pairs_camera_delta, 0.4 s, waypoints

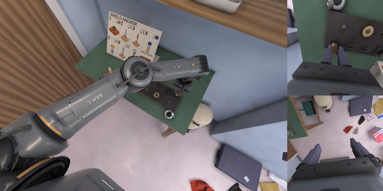R 524 230 376, 0 39 92, 85 49 -21, 94. L 224 -27 750, 1 41 91, -84 -49 23, 21. Base. Head 33 66. Camera 770, 0 -41 -91

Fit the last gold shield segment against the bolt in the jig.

L: position x=+0 y=-4 z=-8 grip=-6 | base forward=+0 left=+0 turn_left=+0.0
